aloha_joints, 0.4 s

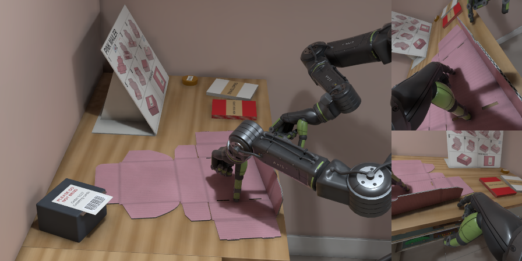R joints 52 47 -90 141 1 -102 136, 384 -136 18, 40 33 -86, 76 -65 10, 58, tips 15 -3 124, 15 96 125, 6 44 75, -10 40 67, -21 39 60. L joints 66 24 -68 74 88 -63 -45, 549 36 13, 8 0 -100, -12 99 -1, 71, tips 15 12 123, 15 -103 124, 6 -44 75, -10 -40 66, -22 -39 60. Torso joints 349. Base. Camera 748 1318 872, -7 -87 -48, -100 7 3
[1.147, 0.427, -1.182, 1.291, 1.530, -1.098, -0.785, 0.73, 0.015, 0.012, 0.123, 0.015, -0.103, 0.124, 0.006, -0.044, 0.075, -0.010, -0.040, 0.066, -0.022, -0.039, 0.060, 0.906, 0.813, -1.568, 2.467, 0.013, -1.780, 2.372, 0.60, 0.015, -0.003, 0.124, 0.015, 0.096, 0.125, 0.006, 0.044, 0.075, -0.010, 0.040, 0.067, -0.021, 0.039, 0.060, 0.349, 0.000, 0.000, 0.000]

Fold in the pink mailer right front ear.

[1.127, 0.425, -1.187, 1.273, 1.531, -1.088, -0.810, 0.58, 0.015, -0.001, 0.126, 0.016, -0.091, 0.127, 0.006, -0.044, 0.074, -0.010, -0.040, 0.067, -0.021, -0.039, 0.060, 0.907, 0.814, -1.564, 2.458, 0.018, -1.770, 2.370, 0.60, 0.015, -0.003, 0.125, 0.015, 0.096, 0.125, 0.006, 0.043, 0.075, -0.010, 0.040, 0.067, -0.020, 0.039, 0.060, 0.349, 0.000, 0.000, 0.000]
